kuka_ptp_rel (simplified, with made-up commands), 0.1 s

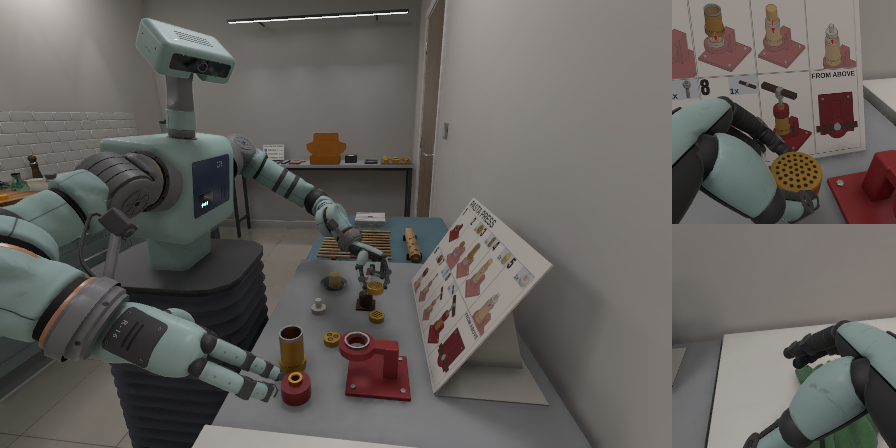R joints -27 67 50 108 116 -67 54, 381 -519 277, 35 61 -71, 87 -50 0, 81, tips 13 -10 103, 18 89 104, 3 90 105. L joints 58 24 -60 100 34 -66 128, 514 -102 133, 9 -72 -69, -99 -13 0, 21, tips 13 -16 104, 13 -61 105, 5 -38 53. Torso joints 248. Base. Camera 514 -765 499, -12 94 -32, 99 13 -2

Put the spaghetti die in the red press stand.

L: PTP_REL {A1 1.24, A2 -3.05, A3 -0.92, A4 -2.85, A5 -0.25, A6 1.13, A7 -0.85}
L: GRIP(5.3)
